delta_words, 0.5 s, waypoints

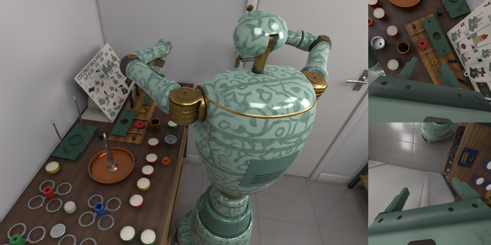R 345 609 1077, 0 100 0, -96 0 -28, 110. L -155 697 1045, -35 87 -34, -68 1 73, 61. Base. Camera 892, 3 67 74, 100 -4 0

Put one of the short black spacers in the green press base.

R right 0 L left 64 down 42 away 38 tipnear 5 cw 24 tipleft 10 close 16 B500500500
